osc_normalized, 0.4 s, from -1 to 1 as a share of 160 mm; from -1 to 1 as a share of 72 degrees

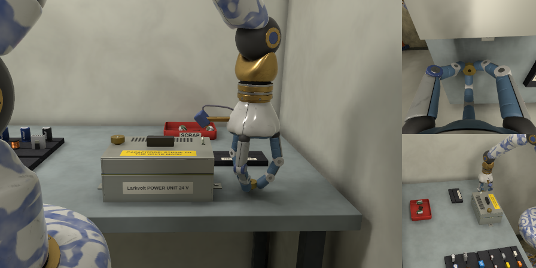R 438 -217 27, 0 -1 -100, 97 -25 0, 19, tips 0 -17 146, 16 9 146, -15 9 146. Base. Camera -151 -278 274, 93 25 -26, 26 -97 2

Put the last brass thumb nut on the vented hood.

[0.016, 0.059, 0.264, 0.002, 0.004, 0.602, 0.94, 0.000, 0.000, 0.000, 0.000, 0.000, 0.000, 0.000, 0.000, 0.000, 0.000, 0.000, 0.000]
